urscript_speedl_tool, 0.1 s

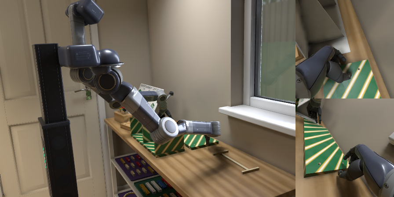R 301 527 1379, 2 88 48, 22 -48 85, 24, tips 15 19 124, 15 74 125, 6 44 74, -10 40 66, -21 39 60. L 126 532 1764, 51 86 -5, 49 -34 -80, 25, tips 15 -19 124, 16 -74 126, 6 -44 74, -10 -40 66, -21 -39 60. Base. Camera 1330, -1 20 98, 100 6 0

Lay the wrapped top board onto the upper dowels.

speedl(in_tool([-0.001, -0.020, 0.048, 0.00, 0.04, 0.02]), a=5) # right
rq_move(189) # right
set_thumb([0.000, 0.000, 0.000]) # right
set_index([0.000, 0.000, 0.000]) # right
set_middle([0.000, 0.000, 0.000]) # right
set_ring([0.000, 0.000, 0.000]) # right
set_little([0.000, 0.000, 0.000]) # right
speedl(in_tool([-0.023, -0.011, 0.044, 0.00, 0.00, 0.00]), a=5) # left
rq_move(189) # left
set_thumb([0.000, 0.000, 0.000]) # left
set_index([0.000, 0.000, 0.000]) # left
set_middle([0.000, 0.000, 0.000]) # left
set_ring([0.000, 0.000, 0.000]) # left
set_little([0.000, 0.000, 0.000]) # left
set_base([0.000, 0.000, 0.00])
